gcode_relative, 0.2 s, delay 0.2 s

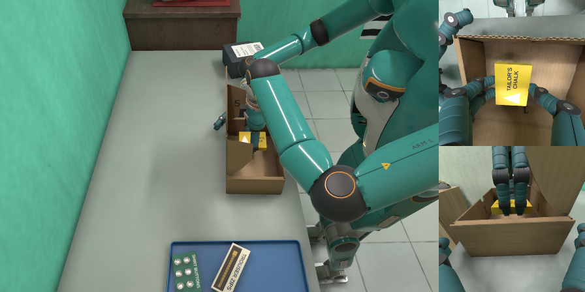R 407 -54 835, 3 96 -26, 100 -3 1, 126, tips 0 -102 126, 12 102 129, -12 103 128. L 413 12 866, 1 -11 -99, 4 99 -11, 50, tips 0 34 145, 12 -33 146, -12 -33 147. Base. Camera 514 585 1500, -1 -65 -76, -100 2 0

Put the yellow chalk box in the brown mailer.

T2 G91 G1 X0.2 Y-0.5 Z-6.9 A-0.4 B0.0 C0.2 S35.2
